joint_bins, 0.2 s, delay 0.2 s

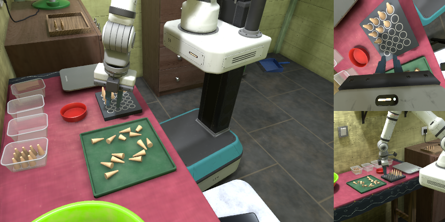R joints -23 41 118 -31 22 -1, 502 140 57, 9 -17 -98, -79 59 -18, 20. Torso joints 486. Base. Camera 715 721 506, -46 -64 -62, -83 56 4

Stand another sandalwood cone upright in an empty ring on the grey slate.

132 129 138 145 83 116 46 128 128 128 128
